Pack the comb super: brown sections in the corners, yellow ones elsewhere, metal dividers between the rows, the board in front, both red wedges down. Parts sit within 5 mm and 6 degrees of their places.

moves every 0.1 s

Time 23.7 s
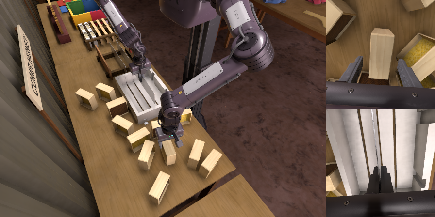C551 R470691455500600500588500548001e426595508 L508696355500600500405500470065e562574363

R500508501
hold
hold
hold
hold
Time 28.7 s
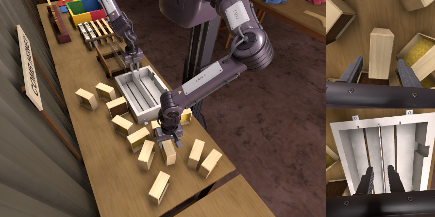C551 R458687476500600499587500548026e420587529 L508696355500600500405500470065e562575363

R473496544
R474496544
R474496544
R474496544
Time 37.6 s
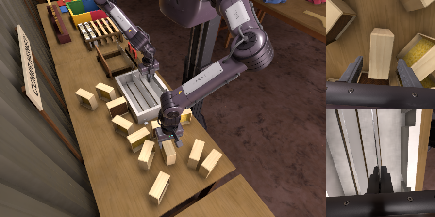C551 R482697462500600500587500548001e429599507 L508696355500600500405500470065e562574363

R498500501
R498501500
R498502500
R500501501
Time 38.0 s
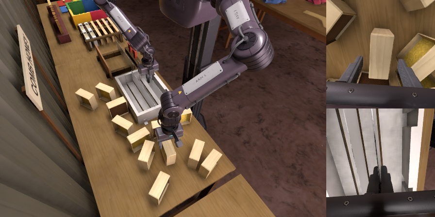C551 R481698462500600500587500549001e429599507 L508696355500600500405500470065e562574363

R501501502
R501502502
R501502502
R501501501
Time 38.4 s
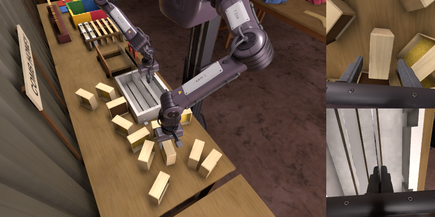C551 R481699462500600500587500548001e429600507 L508696355500600500405500470065e562574363

hold
hold
hold
R500506502
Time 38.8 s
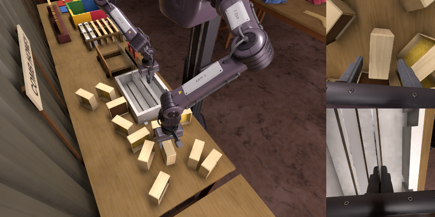C551 R481699462500600500587500548001e429600507 L508696355500600500405500470065e562574363

R500513502
R500519501
R501521501500500500500 L500500502
R501519501e505506496 L500506502
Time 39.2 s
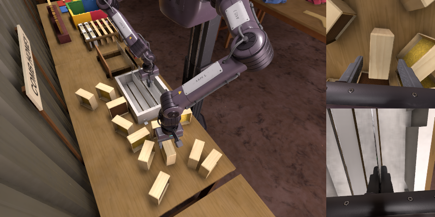C551 R481708462500600500587500548001e431603507 L508696355500600500405499470065e562575363

R501516501 L500512503
R500512501 L501515503
R500508502 L501513501
R501504501 L500507501
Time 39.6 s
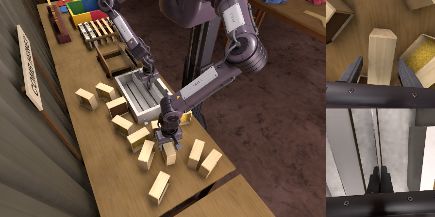C551 R481713462500600500587500548001e433605506 L508702355500600500405500470065e559578364

hold
hold
R500500502500500500513 L501499501500500500460
L501499501500500500460
L501499502500500500460
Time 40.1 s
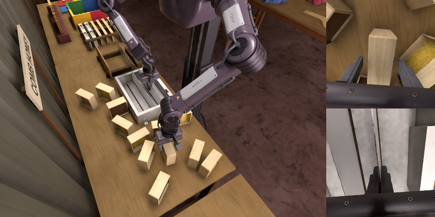C551 R481714462500600500587500549001e433606506 L508703355500600500405500470065e559578364

L500499502
L500499501500500500460
L500498501500500500460
L500498501500500500490
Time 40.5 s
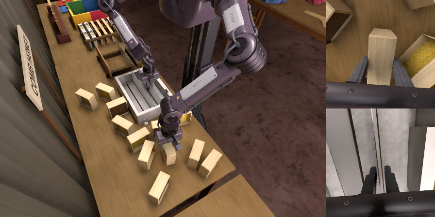C551 R481714462500600500587500549014e433606506 L508703355500600500405500470045e559578364

L500499501499500500490
R500498501 L501498502499500500490
R500490501 L501491502
R500481501 L500481501
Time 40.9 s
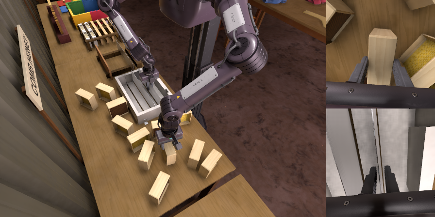C551 R481712462500600500587500548014e433605506 L508701355500600499405500470045e560577364

R500470501 L500468502
R500461502e490483498 L500458503
R499460502 L499453505
R496465504501500500520 L499453510
